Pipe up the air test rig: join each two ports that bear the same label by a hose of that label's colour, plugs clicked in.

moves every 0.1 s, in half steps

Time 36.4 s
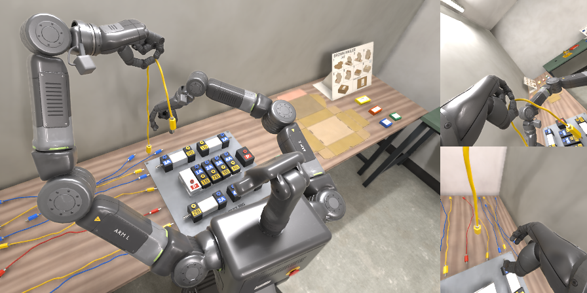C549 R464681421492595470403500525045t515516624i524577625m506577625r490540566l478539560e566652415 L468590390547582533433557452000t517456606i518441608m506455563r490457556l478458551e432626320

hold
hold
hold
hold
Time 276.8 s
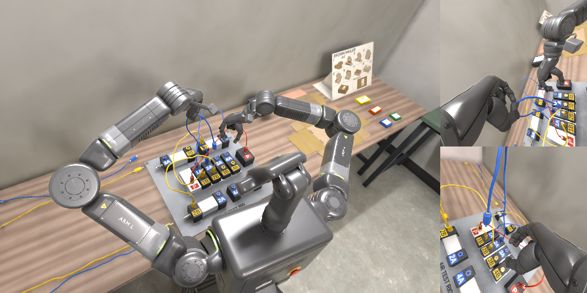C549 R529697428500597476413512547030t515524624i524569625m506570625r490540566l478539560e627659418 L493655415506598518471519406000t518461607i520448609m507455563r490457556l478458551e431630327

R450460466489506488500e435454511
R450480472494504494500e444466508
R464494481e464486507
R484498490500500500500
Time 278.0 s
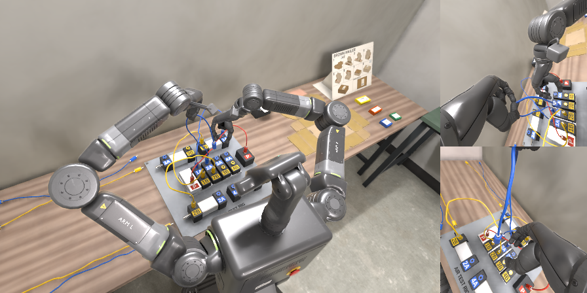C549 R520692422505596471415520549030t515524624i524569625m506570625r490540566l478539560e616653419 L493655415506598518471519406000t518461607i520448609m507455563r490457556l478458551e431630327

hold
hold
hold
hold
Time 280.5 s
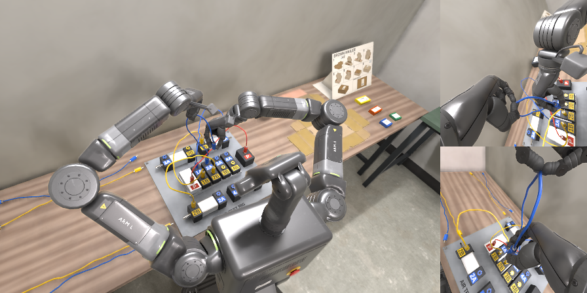C549 R512691413498596472414512549012t515532625i524557626m506560626r490540566l478539560e612652420 L493655415506598518471519406000t518461607i520448609m507455563r490457556l478458551e431630327

Rt500506498i499497499m500497498
Rt501516495i498494497m500493496r500500498l501501498
Rt502520494i498494497m499492496r500500497
Rt503518494r500500497l501500497
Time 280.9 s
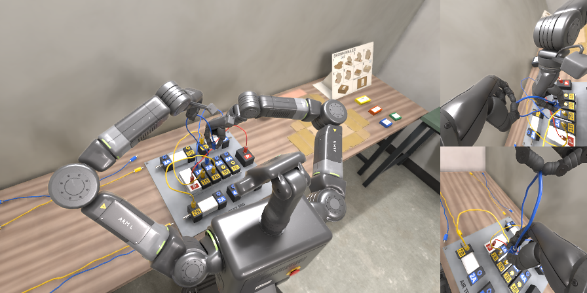C549 R512691413498596472414512549009t514533624i524555625m506559625r490540564l479540558e612652420 L493655415506598518471519406000t518461607i520448609m507455563r490457556l478458551e431630327

Ri499493497m499491496r500500497l501500497
Rr500500497
Rt502515495r500500497l500500498
Rr500500497l500500498
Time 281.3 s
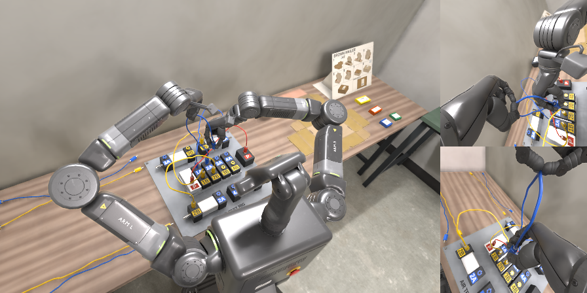C549 R512691413498596472414512549008t515534624i524555625m506559625r490540561l479539555e613652420 L493655415506598518471519406000t518461607i520448609m507455563r490457556l478458551e431630327

hold
R504498495r500501497l500501498 L502500494500502500500
R509502480501496504500 L509508475500510500500
R518508460503490510500 L517520451500518500500
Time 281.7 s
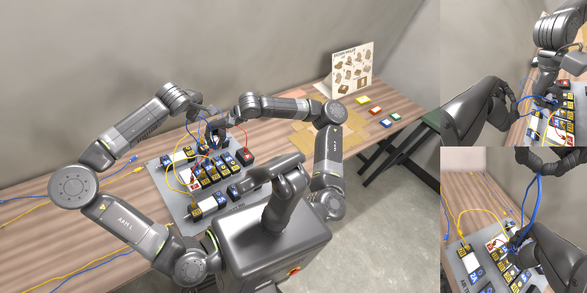C549 R513691412497596472413511548008t515534624i524555625m506559625r490541558l479540553e614652420 L493656414506598518468519407000t518461607i520448609m507455563r490457556l478458551e430631327

R527518442506486515500r500501499l500501498e543514492 L525536428500528500500
R530528432507484515500e548518491 L527552416500534500500
R528544438507484515500e544530494 L526568418500538500500
R519554452504486512500r499501499l500501500e532534499 L522578431500538500500
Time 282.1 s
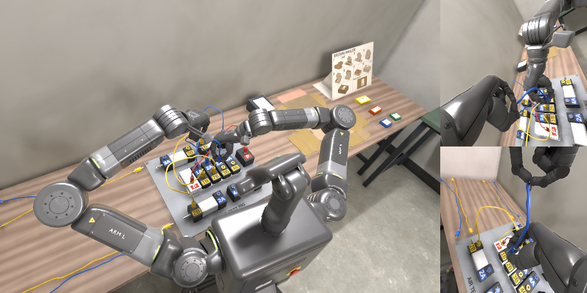C549 R518697399489597477408499539008t515534624i524555625m506559625r490542557l478541551e623656419 L499666398510598517448519417000t518461607i520448609m507455563r490457556l478458551e423639320

R511566468503490510500 L516592446498538499500e468556483
R507574481502494507500 L511600457498538499500e470560488
R503578491501496504500 L505602468500538500500e476562496
R502582494 L502608477500538500500e480564504
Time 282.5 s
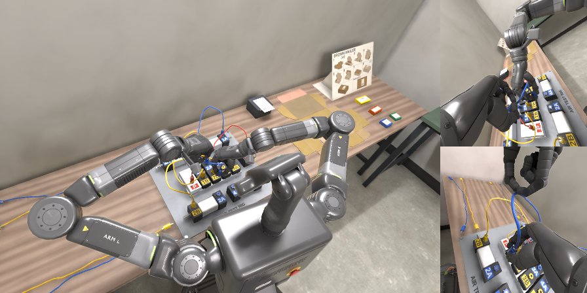C549 R520713395485596477406494534008t515534624i524555625m506559625r489542556l478542551e626665419 L502687388514598513427519434000t518461607i520448609m507455563r490457556l478458551e417652318

R505582493 L500608483498538499500
R508582488 L501604485498536499500
R511570487 L500588487500530500500
R510554491 L500570489502526501500
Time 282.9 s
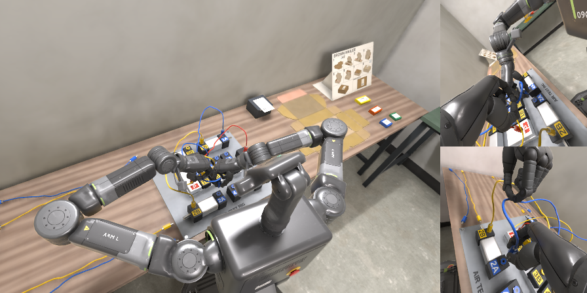C549 R521730393485596477406494533008t515534624i524555625m506559625r489542556l478542551e626676420 L502709385517598508413519455000t518461607i520448609m507455563r490457556l478458551e414665320

R506540494 L501554492500520500500
R503532497 L501542492500516500500e501516509
R501518498 L501522496e501504504
L501506498e501504503
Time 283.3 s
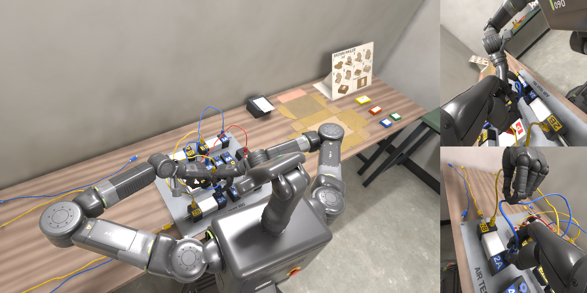C549 R522737392485596477406494533008t515534624i524555625m506559625r489542556l478542551e626681420 L502718384518598507408519465000t518461607i520448609m507455563r490457556l478458551e414669321

Le500502500
L501498498
hold
R502502501499500502500
